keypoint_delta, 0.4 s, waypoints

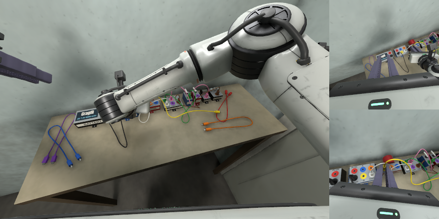R -104 389 370, 7 69 72, 100 0 -10, 11. L -313 176 254, -2 82 57, 100 1 3, 21. Base. Head -2 50. Camera 1338, 0 76 65, 100 0 0

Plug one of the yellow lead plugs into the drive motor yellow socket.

R505500504510500499489500501 L500500500 B500500500
